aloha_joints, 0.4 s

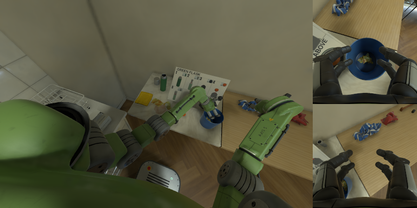R joints 20 -20 88 50 146 88 -105, 607 -430 292, 60 -37 -71, -53 -85 0, 56, tips 18 -36 147, 18 36 146, -18 35 146, -18 -35 146. L joints -28 23 33 44 56 -81 64, 601 -227 165, 19 -68 -71, -96 -28 0, 63, tips 18 40 142, 18 -39 141, -18 -39 142, -18 40 143. Torso joints 741. Base. Camera 102 22 797, 54 20 -82, 35 -94 0
[-0.495, 0.409, 0.568, 0.764, 0.975, -1.413, 1.116, 0.50, 0.018, 0.040, 0.142, 0.018, -0.039, 0.141, -0.018, -0.039, 0.142, -0.018, 0.040, 0.143, 0.351, -0.350, 1.541, 0.871, 2.541, 1.533, -1.827, 0.44, 0.018, -0.036, 0.147, 0.018, 0.036, 0.146, -0.018, 0.035, 0.146, -0.018, -0.035, 0.146, 0.741, 0.000, 0.000, 0.000]

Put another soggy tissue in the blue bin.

[-0.356, 0.156, 0.724, 0.944, 0.968, -1.476, 1.216, 0.29, 0.018, 0.031, 0.135, 0.018, -0.025, 0.132, -0.018, -0.026, 0.132, -0.018, 0.026, 0.133, 0.352, -0.348, 1.539, 0.869, 2.542, 1.533, -1.827, 0.44, 0.018, -0.036, 0.146, 0.018, 0.036, 0.147, -0.018, 0.036, 0.147, -0.018, -0.036, 0.147, 0.741, 0.000, 0.000, 0.000]
